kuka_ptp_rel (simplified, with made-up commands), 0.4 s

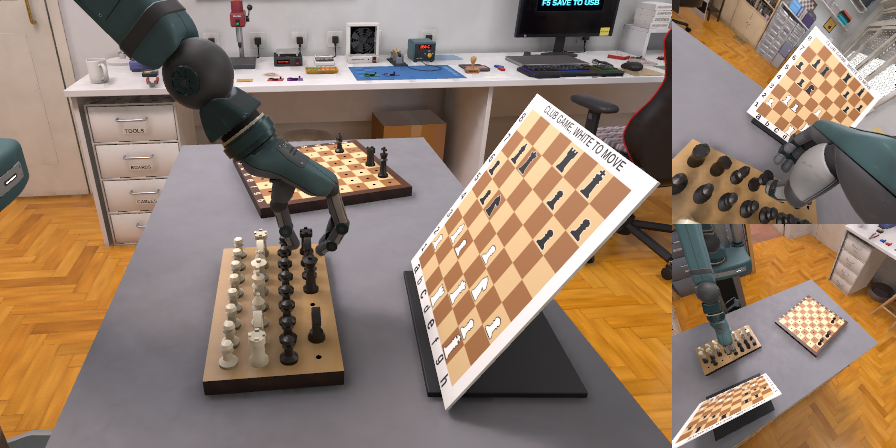R joints 9 28 108 7 0, 633 -75 946, 0 0 -100, 99 -16 0, 22, tips 15 28 124, 24 65 125, 7 65 125. Torso joints 615. Camera 675 -660 1274, -1 89 -46, 100 1 0

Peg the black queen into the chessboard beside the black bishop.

PTP_REL {A1 -0.05, A2 2.69, A3 0.56, A4 -3.29, A5 0.04}
GRIP(22.2)
